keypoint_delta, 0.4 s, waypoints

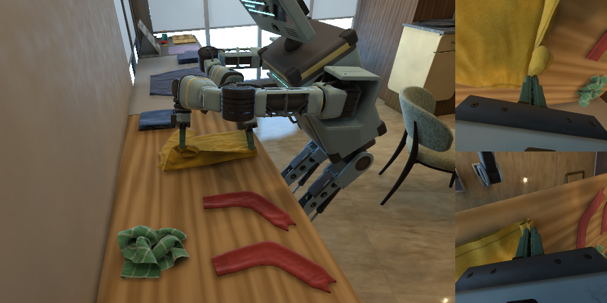R 73 605 954, 13 85 -51, 19 -52 -83, 4. L -194 556 911, -9 93 -36, 23 -33 -92, 2. Base. Camera 1445, -2 55 84, 100 4 0

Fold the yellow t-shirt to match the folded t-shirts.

R494516525508480468506480479 L494526545499485475496493481 B500500500
